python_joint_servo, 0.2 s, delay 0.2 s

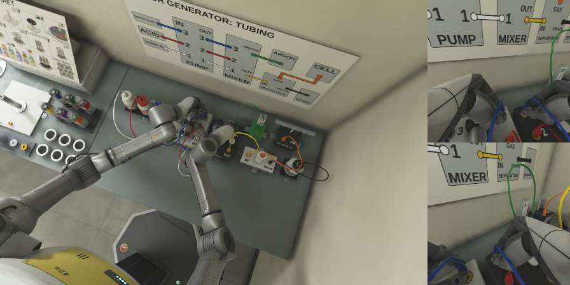R joints 32 6 -51 62 -19 -55 123, 728 -7 84, 39 42 -82, 74 -67 1, 1, tips 16 38 135, 18 61 136, 7 49 67, -11 47 60. L joints 25 13 -32 75 17 -40 58, 720 72 98, 11 -56 -82, -98 -17 -1, 0, tips 17 -39 134, 17 -62 136, 7 -49 67, -12 -46 60. Torso joints 922. Base. Camera 399 -164 1231, 20 12 -97, 50 -87 0
right.servo_j([0.556, 0.107, -0.884, 1.079, -0.340, -0.954, 2.151])
right.gripper.move(0.001)
right.move_thumb(0.016, 0.038, 0.135)
right.move_index(0.018, 0.061, 0.136)
right.move_middle(0.007, 0.049, 0.067)
right.move_ring(-0.011, 0.047, 0.060)
left.servo_j([0.443, 0.229, -0.554, 1.308, 0.293, -0.701, 1.020])
left.gripper.move(0.000)
left.move_thumb(0.017, -0.039, 0.134)
left.move_index(0.017, -0.062, 0.136)
left.move_middle(0.007, -0.049, 0.067)
left.move_ring(-0.012, -0.046, 0.060)
torso.move(0.922)
base.move(0.000, 0.000, 0.000)

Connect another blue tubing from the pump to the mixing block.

right.servo_j([0.561, 0.101, -0.884, 1.054, -0.337, -0.943, 2.150])
right.gripper.move(0.000)
right.move_thumb(0.018, 0.050, 0.131)
right.move_index(0.019, 0.048, 0.132)
left.servo_j([0.435, 0.222, -0.553, 1.292, 0.283, -0.672, 1.016])
left.move_thumb(0.022, -0.049, 0.131)
left.move_index(0.019, -0.050, 0.132)
